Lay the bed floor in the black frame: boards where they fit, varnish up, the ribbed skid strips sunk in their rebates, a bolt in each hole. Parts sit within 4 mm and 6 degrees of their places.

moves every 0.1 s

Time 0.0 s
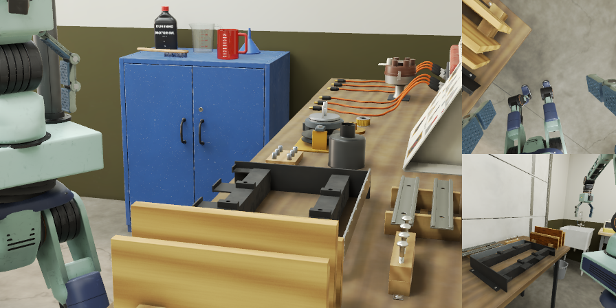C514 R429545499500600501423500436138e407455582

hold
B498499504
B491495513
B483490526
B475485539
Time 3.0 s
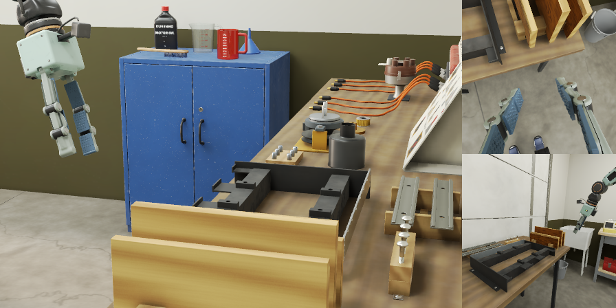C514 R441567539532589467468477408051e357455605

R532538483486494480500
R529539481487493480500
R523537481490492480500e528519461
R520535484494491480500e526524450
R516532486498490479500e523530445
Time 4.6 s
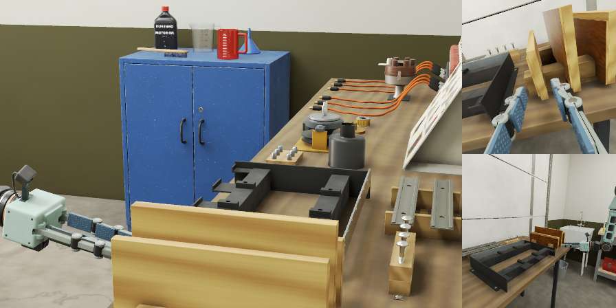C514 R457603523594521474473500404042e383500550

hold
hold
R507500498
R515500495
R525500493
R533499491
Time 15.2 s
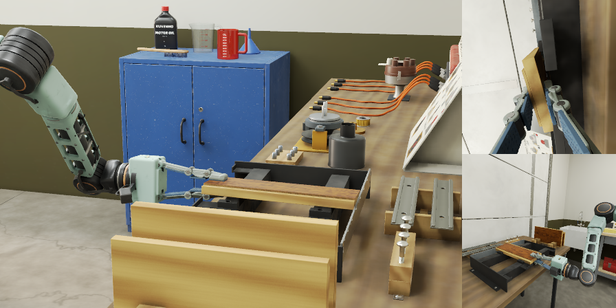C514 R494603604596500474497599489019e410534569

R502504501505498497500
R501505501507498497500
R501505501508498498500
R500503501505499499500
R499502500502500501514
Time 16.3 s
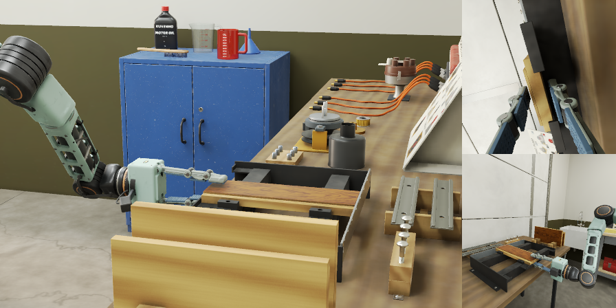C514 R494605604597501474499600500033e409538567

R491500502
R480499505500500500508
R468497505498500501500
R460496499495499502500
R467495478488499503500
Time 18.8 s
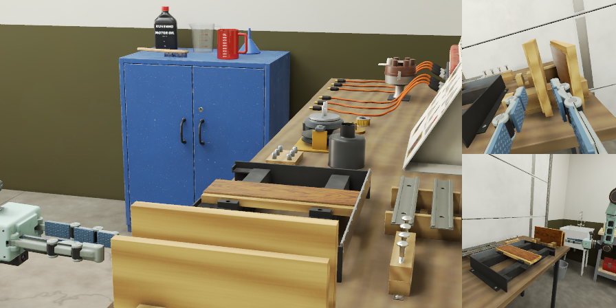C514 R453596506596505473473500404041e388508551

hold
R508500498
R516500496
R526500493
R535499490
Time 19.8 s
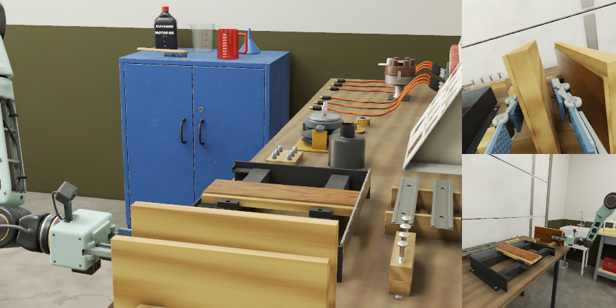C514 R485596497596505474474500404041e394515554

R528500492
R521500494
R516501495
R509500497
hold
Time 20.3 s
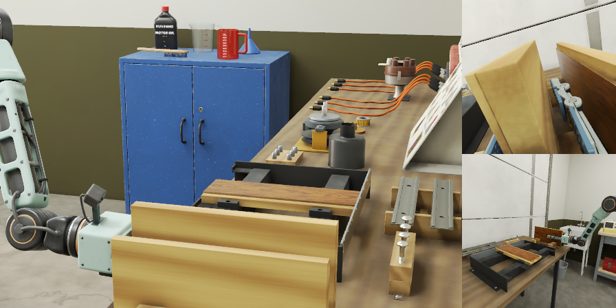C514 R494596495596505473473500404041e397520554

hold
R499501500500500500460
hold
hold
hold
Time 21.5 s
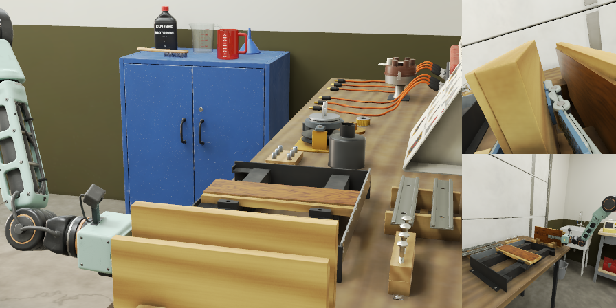C514 R494596495596505473473500404019e397520554

R494486502e500485506
R486477504500500500500
R478472507
R470469509
R466467512501500498500
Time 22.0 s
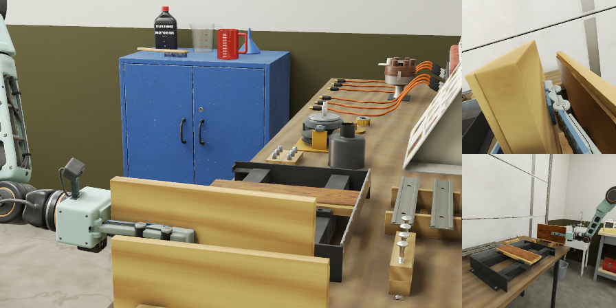C514 R484586497596507473473501404019e393506557

R473471519507500496500
R484481525512500494500
R494489528515500493500
R498494528517500493500
R500497528517499494500
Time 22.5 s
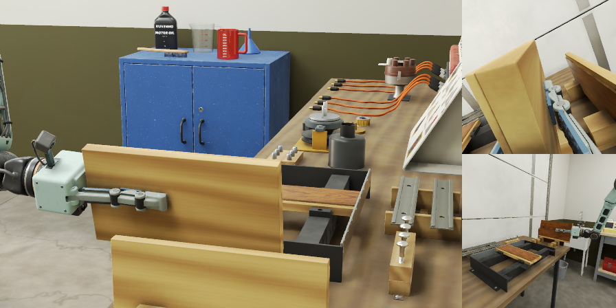C514 R476577510596506473473525407019e387493561

R501499528517499494500
R502500527517500493500
R501503527518500494500
R501505527517500494500
R502505527517500494500
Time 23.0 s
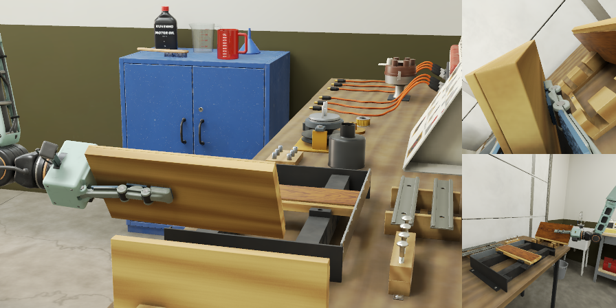C514 R476579525597506475476557421019e386491561

R503506528517499494500
R502507527517499494500
R502508527517500495500
R504508526517500495500
R505509528518499494500
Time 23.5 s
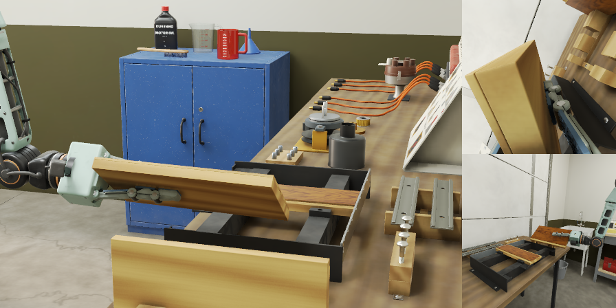C514 R477583540597505476481581444019e387494560

R504510527517499494500
R504509526517499494500
R505510526517500495500
R506511527517500495500
R506511528517499495500e509516499
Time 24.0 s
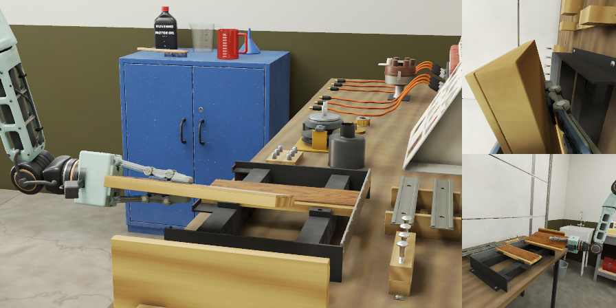C514 R480589555597505477489596475019e391501557

R505511525516499495500
R505510523515499495500
R504510516513500497500
R503511511510500498500
R501512507507499499500
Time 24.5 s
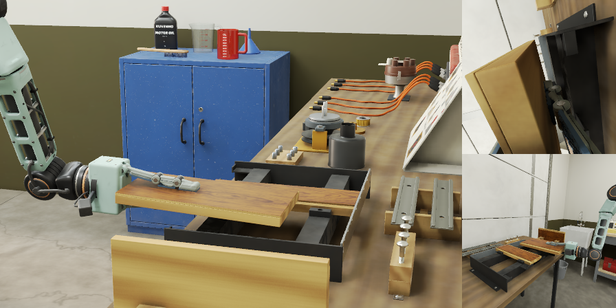C514 R482596565597505478495600501019e394510556

R500513504506499500500
R500513501505500501500
R500513500505501501514
R500507500
R499502500
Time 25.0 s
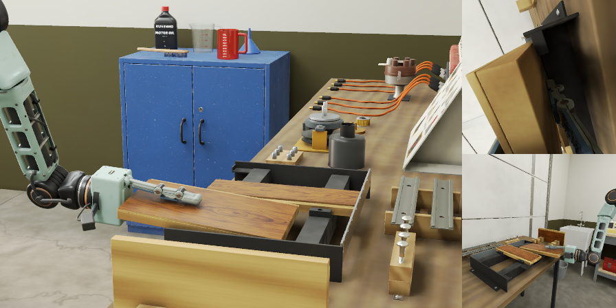C514 R483602566597509479493599510032e395514554

R499502500
hold
hold
hold
hold
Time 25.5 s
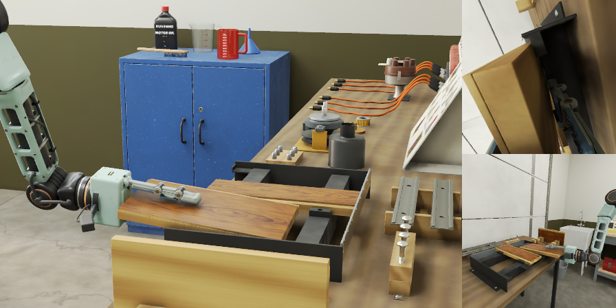C514 R482603566597509479493599510033e395515554

hold
R493499502
R485499505
R476498509500501501500
R469497512500502500500
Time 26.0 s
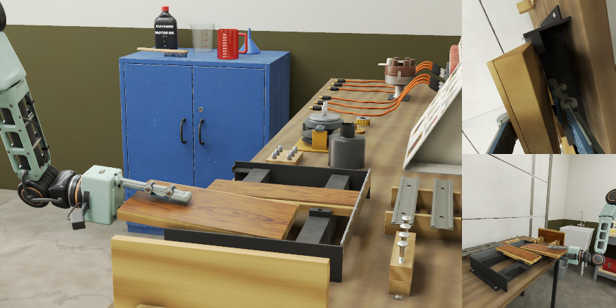C514 R476602568597510478493599510033e394514554

R465496514500503500500
R466497513
R473497510500502500500
R482498506
R491499504
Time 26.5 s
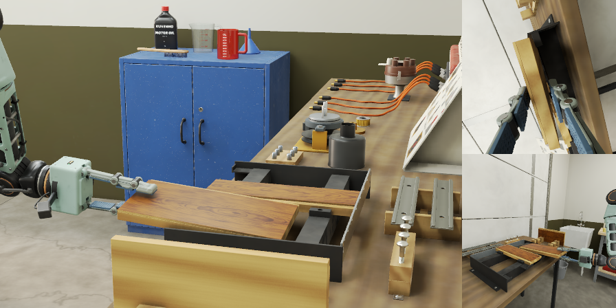C514 R460600574596510474492599511033e393514553

hold
hold
R500500500500500499467
hold
R500500500500500500500
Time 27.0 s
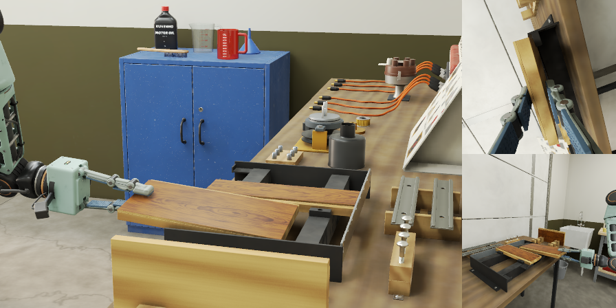C514 R460600574596509474493599511020e393515552

hold
hold
hold
hold
hold
R502499499500500498500
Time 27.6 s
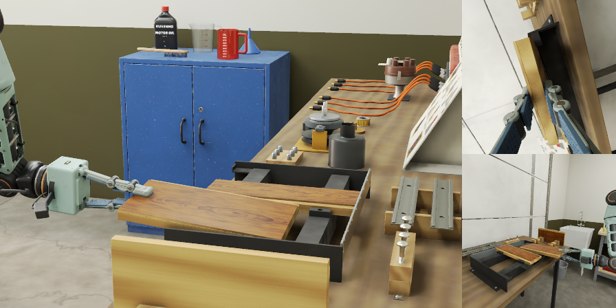C514 R460600574596509474493599511019e393515552

R503499498499500495500
R506497497499500492500
R510495496499501489500
R524495493499501490500
R537498489499500494500
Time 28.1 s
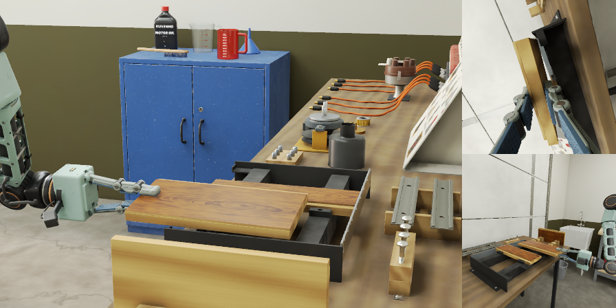C514 R465600572596499473504599510019e395521552

R539498488
R532500491499500498500e507502507
R525501493
R518502495499500499500
R509502496500500499500
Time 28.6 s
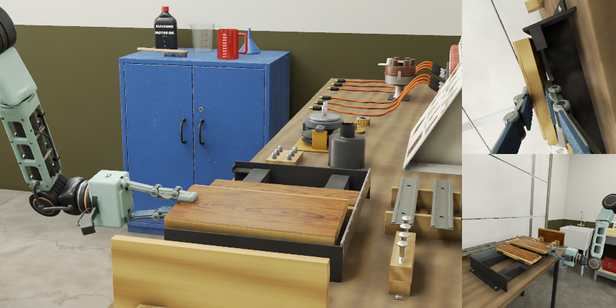C514 R482602568596500474503599510019e397521555

R504500496
R502499495499501497500
R502499495
R501501497
R502502497498502498500
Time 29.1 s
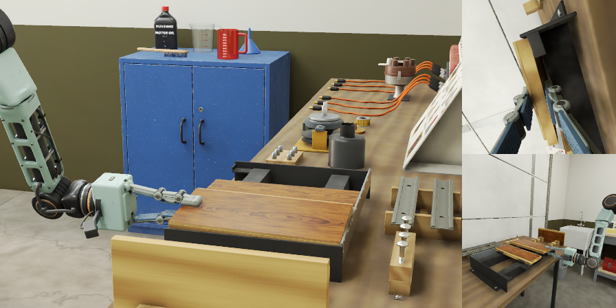C514 R483603566597500474503599510019e397521554

R502504498496502498500
R502504499495502499500
R501504499494501501500
R501505499494501502500
R500504500496500501500
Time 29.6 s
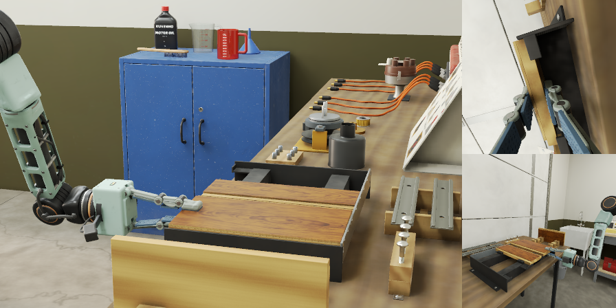C514 R483605566596499473502600502019e399524556

R500502500499500501513
R500500501
hold
hold
hold
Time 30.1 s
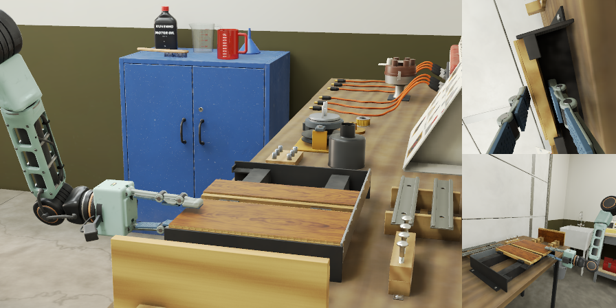C514 R483605566596499473501600501032e399524556

R499501500
hold
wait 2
R491499503
R481499505499500500509
R468497504497500500500
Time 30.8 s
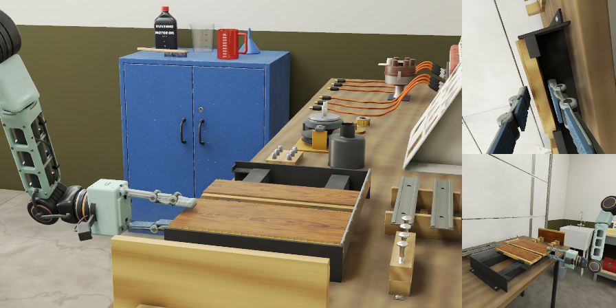C514 R479605567596500473501600501034e399524555

R461496500495500501500
R469496483488499504500
R481497465480499507500
R488496456477499508500
R489496456477499508500
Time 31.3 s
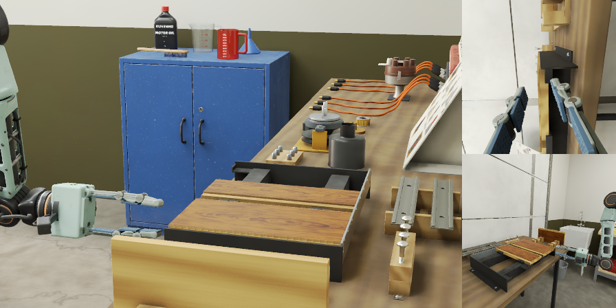C514 R465603555597501475492596474041e395516553

R488496456476499508500
R488497457477500508500e497489502
R488496456477500508500e498490503
R489497457477499509500
R489497457477500508500
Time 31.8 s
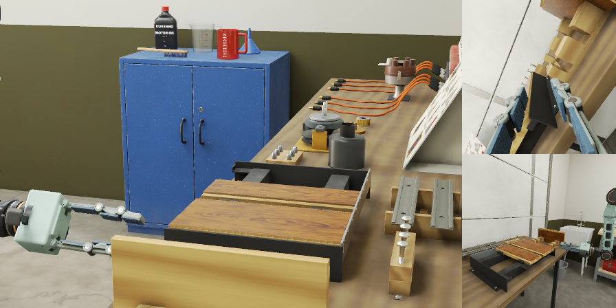C514 R459602531597505477481573434041e392510554

R488496457478500508500
R488497457478500508500
R488496457477500508500
R489497457477500509500
R489496458478500508500e501505498
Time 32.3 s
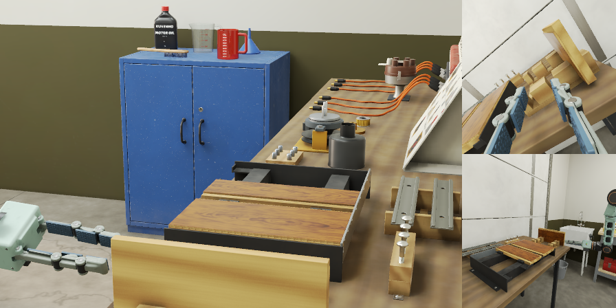C514 R453600506597509475474534410041e391510552

R489496461479499507500e501508497
R490497465481500507500
R492498473486501505500
R495498482491500503500
R498500492496500502500
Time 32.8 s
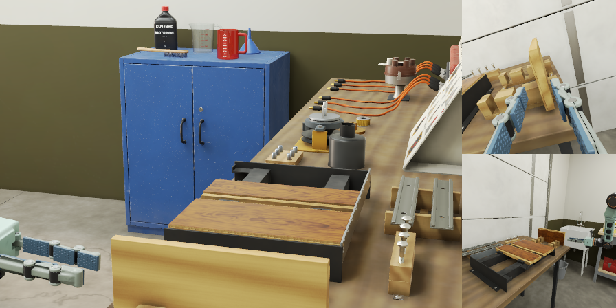C514 R448598489596511474474502403041e390514550

hold
R500500500
hold
R501500500
R507500498
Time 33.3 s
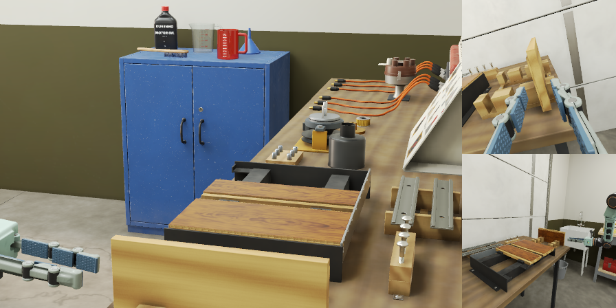C514 R449598489596511474473501404041e390514550

R515500496
R526501493
R534500491
R541500489
R545500487499501500500
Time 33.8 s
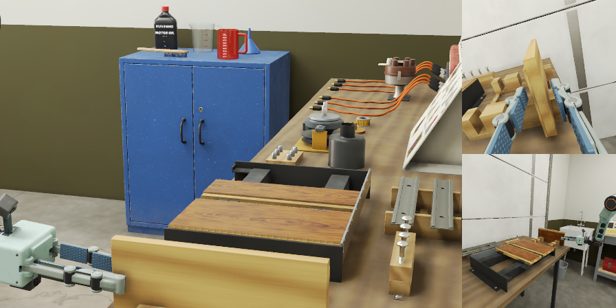C514 R466598484596511474474501403041e393517551

R544500487e511515506
R541499488
R534500491
R527500492
R521500494
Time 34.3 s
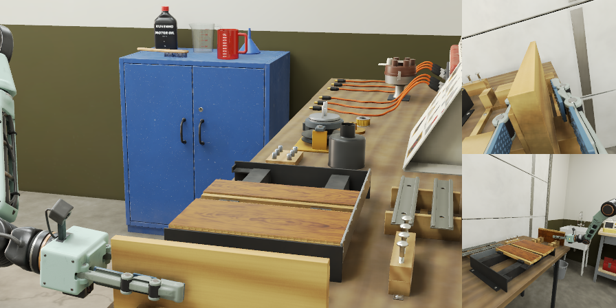C514 R486598479596511474473500404041e397525553

R516500495
R509499497
R503499499
hold
R500500500500500500460
R500500500500500500460
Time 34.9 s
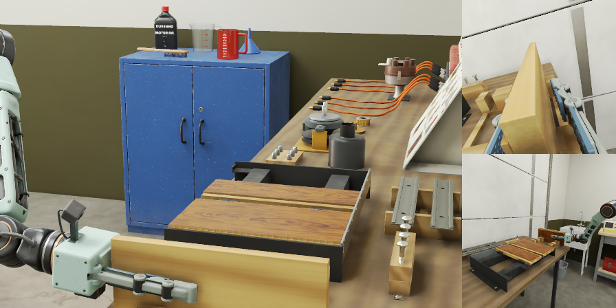C514 R489598478596511473473500404040e397528553

R500500500500500500460
hold
hold
hold
hold
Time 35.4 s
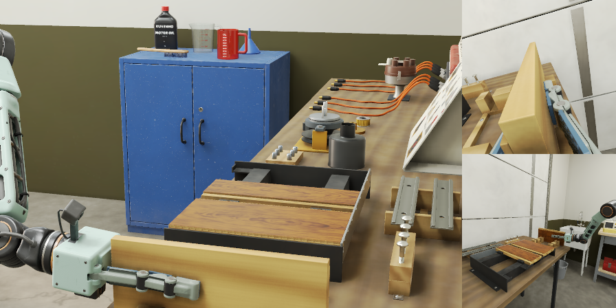C514 R489598478596511473473500404019e397528553

hold
R498494501
R494487502
R486478504
R477472507
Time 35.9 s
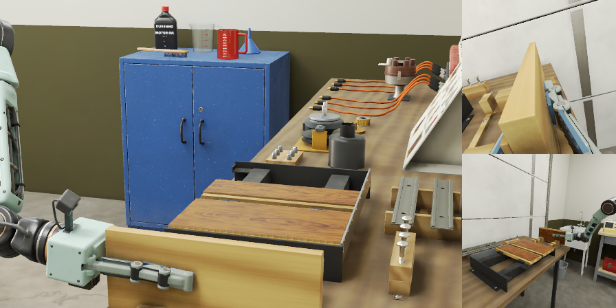C514 R486594479596512473473500404019e397521554

R470470509500500499500
R467468513501500498500
R476472527505499497500
R489481541510499496500e497469518
R501489550513500495500e501475521
